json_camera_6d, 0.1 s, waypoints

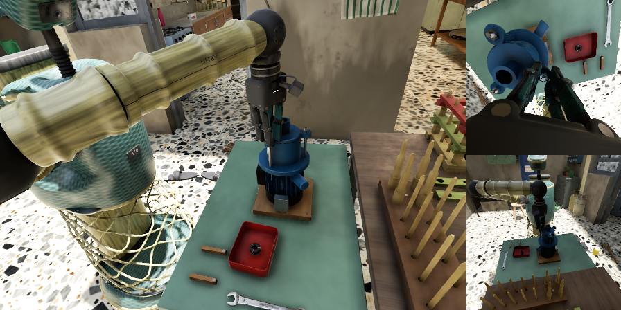R 89 -53 637, 13 81 57, -76 44 -47, 18. Camera 597, -13 -81 -57
{"arm": {"position": [0.089, -0.053, 0.637], "rotation": [0.633, 0.374, -0.678, -0.764, 0.443, -0.469], "gripper": 0.018}}

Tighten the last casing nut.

{"arm": {"position": [0.090, -0.052, 0.638], "rotation": [0.900, 0.145, -0.410, -0.417, 0.561, -0.716], "gripper": 0.018}}
